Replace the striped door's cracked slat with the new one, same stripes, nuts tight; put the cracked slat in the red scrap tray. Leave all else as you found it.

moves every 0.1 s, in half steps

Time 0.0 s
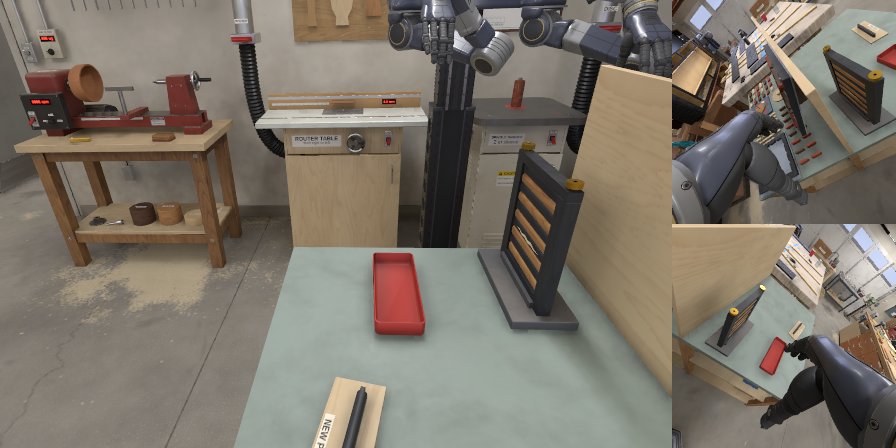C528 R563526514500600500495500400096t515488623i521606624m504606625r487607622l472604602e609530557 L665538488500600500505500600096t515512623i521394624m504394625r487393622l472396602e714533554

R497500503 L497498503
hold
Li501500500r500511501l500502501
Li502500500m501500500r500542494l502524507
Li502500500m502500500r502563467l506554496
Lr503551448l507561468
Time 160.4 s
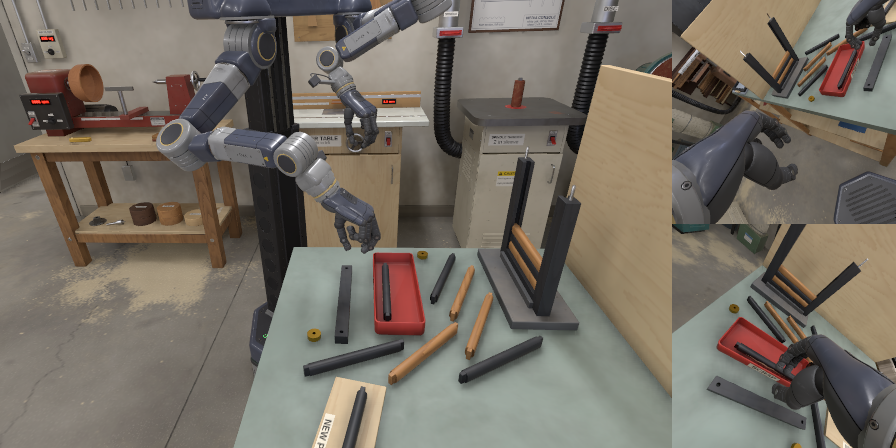C528 R504612437500600499599500488021t515529624i524564625m507565625r490540566l479539560e411564472 L510582532500600500422500563033t515477624i523429625m506430625r490459566l478461559e559494544

B452454534
B454455533
B456457531
B459461529
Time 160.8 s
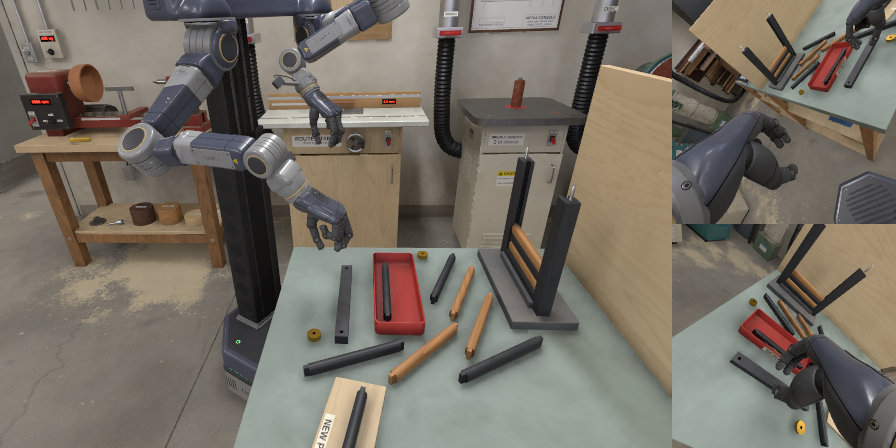C528 R492612439500600499600500497021t515529624i524564625m507565625r490540566l479539560e393564464 L489582534500600500417500556033t515477624i523429625m506430625r490459566l478461559e533494551

B463464526
B466467524
B470471522
B474475519
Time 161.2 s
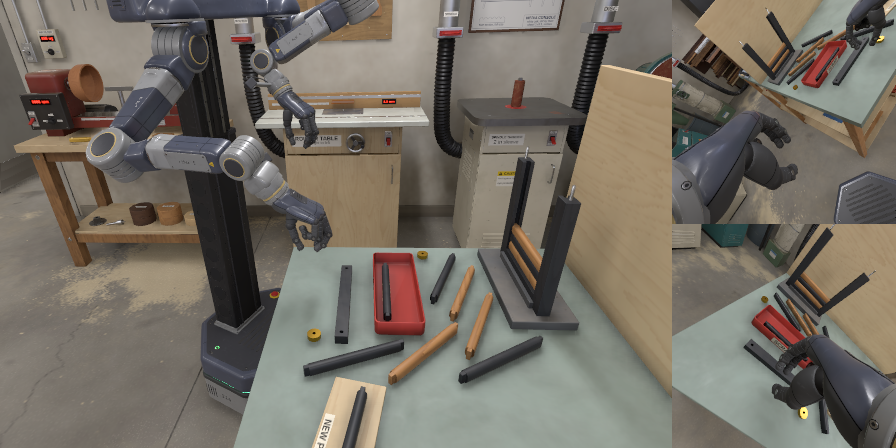C528 R479612439500600499600500505021t515529624i524564625m507565625r490540566l479539560e381564457 L469582534500600500413500548033t515477624i523429625m506430625r490459566l478461559e514494554

B478480515
B483484512
B488489508
B493493505
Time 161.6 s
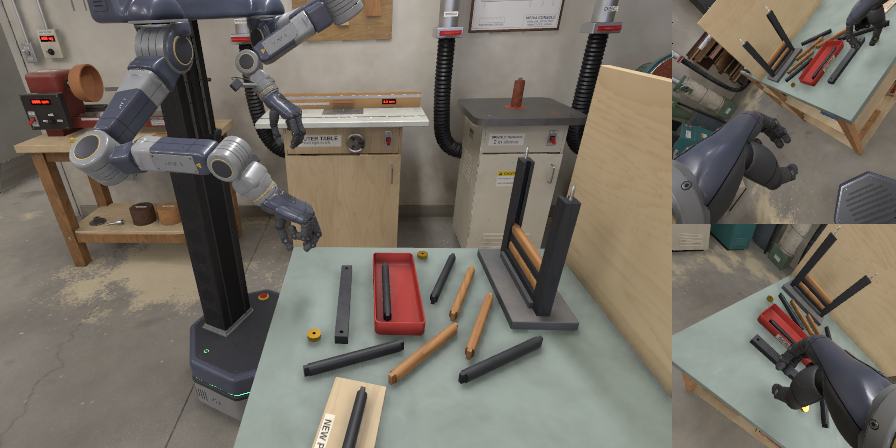C528 R474612439500600499600500508021t515529624i524564625m507565625r490540566l479539560e374564453 L461582533500600500411500546033t515477624i523429625m506430625r490459566l478461559e504494556

B497497502
B500494503
B501487505
B501478509
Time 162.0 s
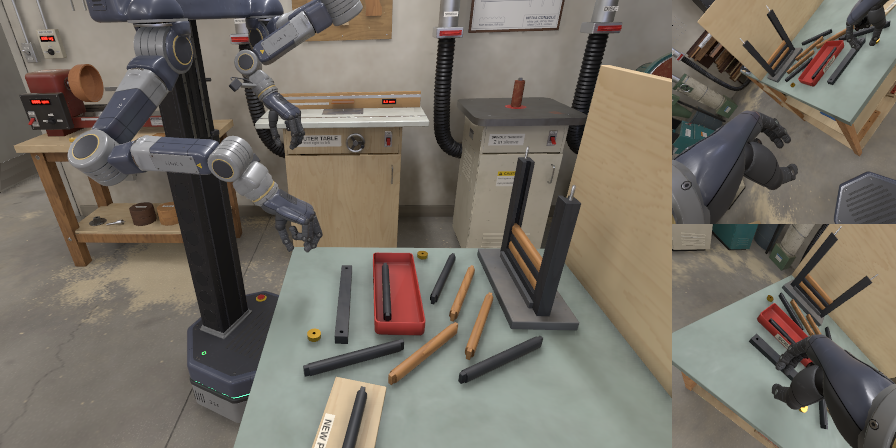C528 R475612438500600499600500510021t515529624i524564625m507565625r490540566l479539560e374564450 L461582532499600500411499545033t515477624i523429625m506430625r490459566l478461559e502494554

B501470512
L492500493502500499500 B502462516
L495500497 B503455518
B503449520
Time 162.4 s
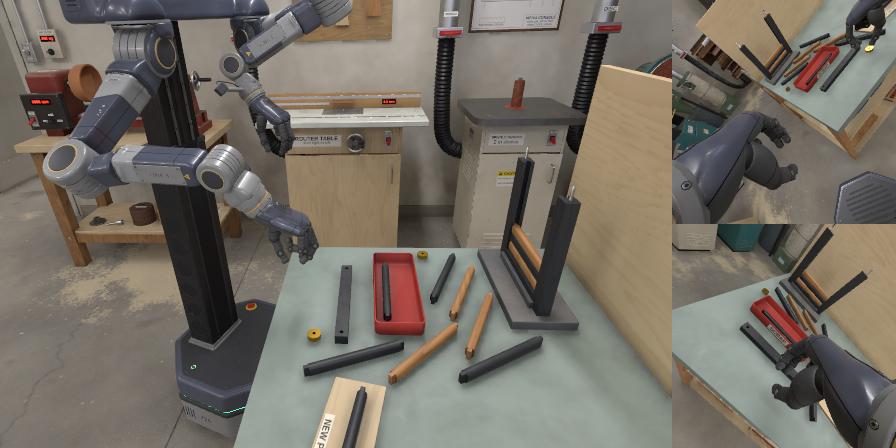C528 R473612424500600499599500515021t515529624i524564625m507565625r490540566l479539560e372564435 L454582517500600500408500540033t515477624i523429625m506430625r490459566l478461559e495494543

B503445522
B504443524
B504441525
B504440525
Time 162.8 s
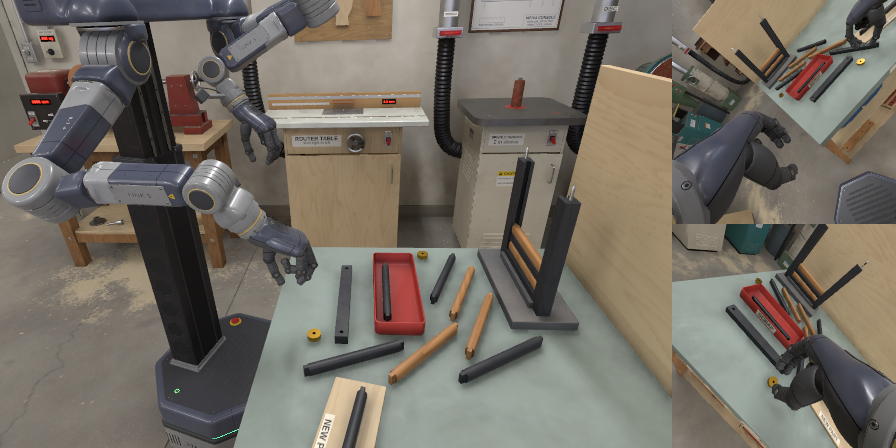C528 R473612406500600499598500522021t515529624i524564625m507565625r490540566l479539560e372564410 L447582497500600501406500533033t515477624i523429625m506430625r490459566l478461559e487494527

B504440524
B504443523
B504446522
R499498506500500500500 B504450521
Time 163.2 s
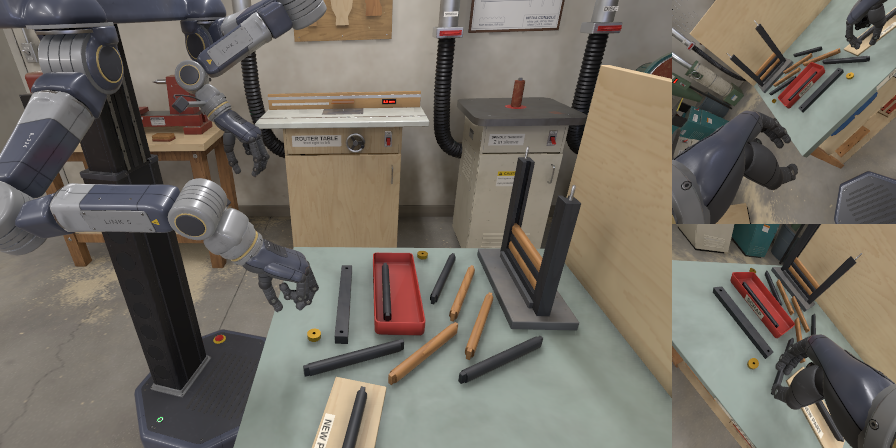C528 R474612388500600499596500529021t515529624i524564625m507565625r490540566l479539560e373564384 L442582477500600501404500526033t515477624i523429625m506430625r490459566l478461559e479494510

B503456519
B502463515
B501470512
B501478509
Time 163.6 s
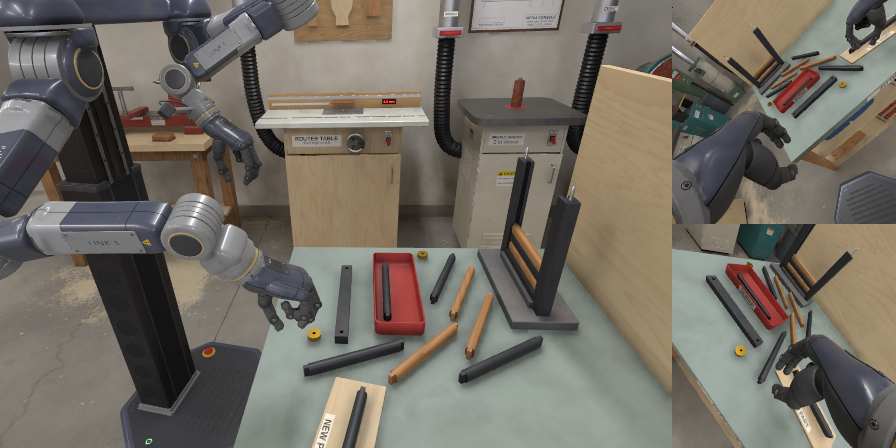C528 R476612377500600500594500533021t515529624i524564625m507565625r490540566l479539560e375564367 L440582465500600501402500522033t515477624i523429625m506430625r490459566l478461559e475494498

B501487506
hold
hold
hold
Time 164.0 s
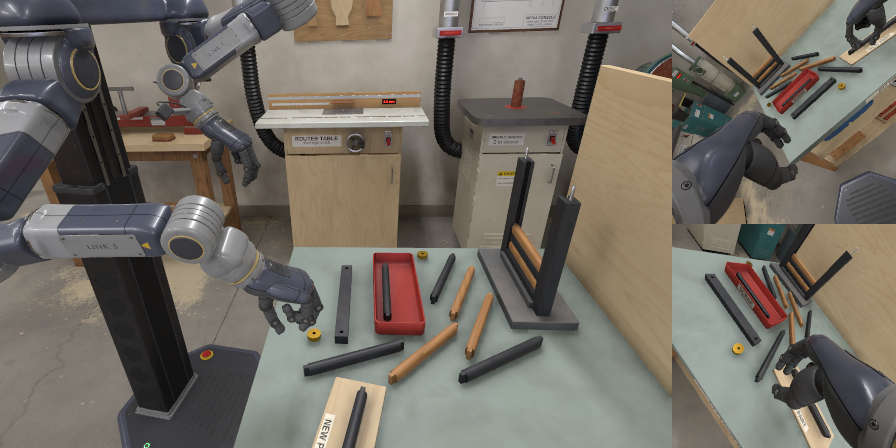C528 R476612376500600499594500534021t515529624i524564625m507565625r490540566l479539560e375564364 L440582464500600500402500521033t515477624i523429625m506430625r490459566l478461559e475494496

hold
hold
hold
hold
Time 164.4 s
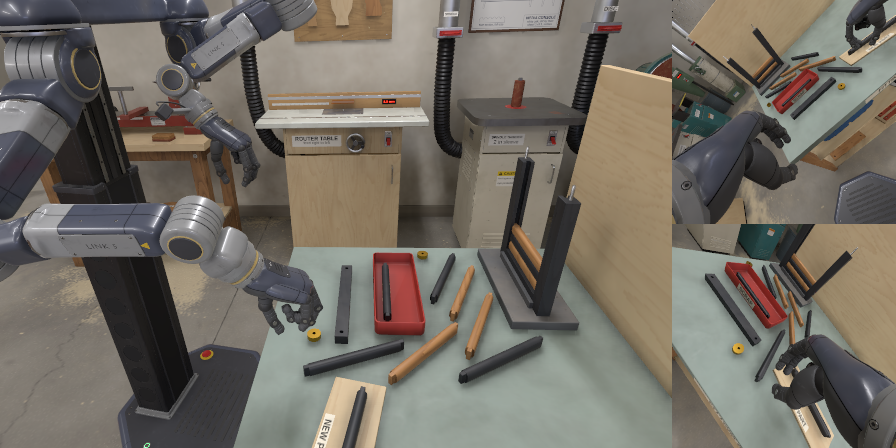C528 R476612376500600500594500534021t515529624i524564625m507565625r490540566l479539560e375564364 L439582463500600501402500521033t515477624i523429625m506430625r490459566l478461559e474494495

hold
hold
R505504491500506500500t500495500i500505500m500505500
R514512473500514500500t500492500i500508500m500507500
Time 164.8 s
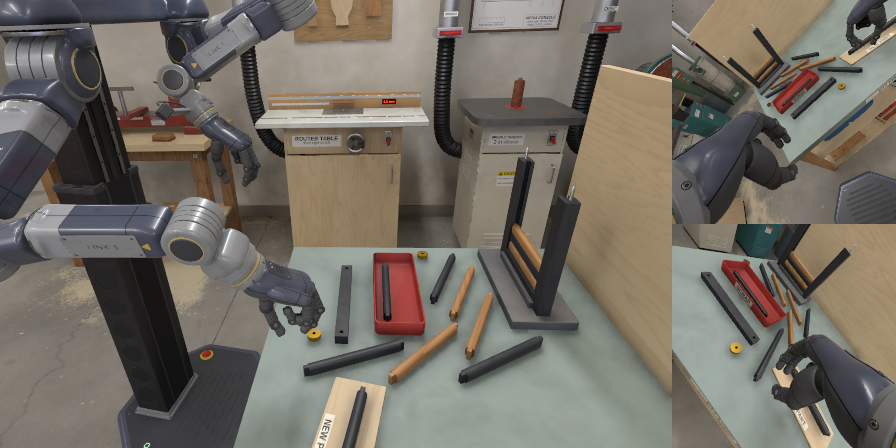C528 R477613374500600500595500530025t515527625i524567625m507567625r490540566l479539560e376564364 L440582464500600500402500521033t515477624i523429625m506430625r490459566l478461559e474494495

R526520456500524500500
R534526444500530500500
R539530437500534500500
R540532435499536498500m500501500
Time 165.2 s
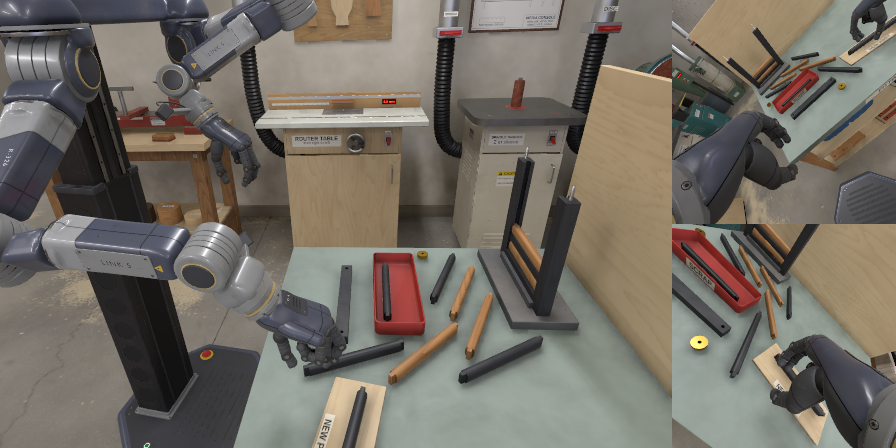C528 R484618363499600500599501511036t515521624i524572625m507572625r490540566l479539560e382565364 L440582464500600501402500521033t515477624i523429625m506430625r490459566l478461559e474494495

R541532433499536498500
R540530432499536498500e546494496
R538528436499534498500
R535526441499532498500
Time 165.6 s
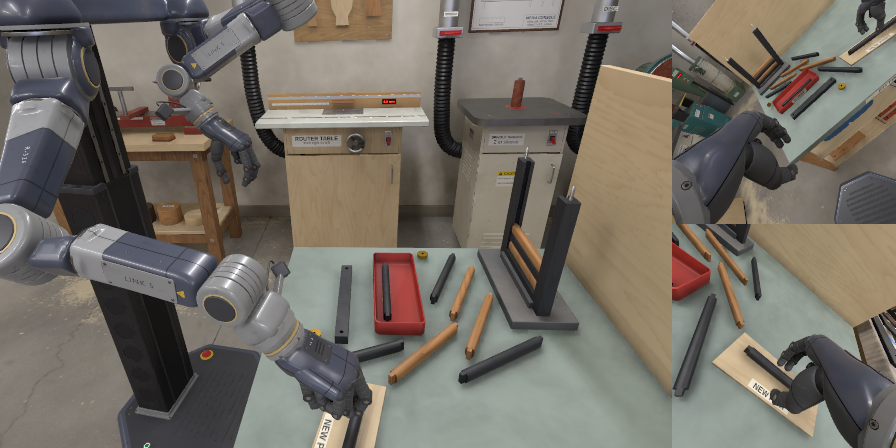C528 R494627347500600501598500482036t515521624i524572625m507573626r490540566l479539560e391565364 L440582464500600501402500521033t515477624i523429625m506430625r490459566l478461559e474494495

R526520456499524498500
R517510471497516500500
R507504487497508500500
R502500499
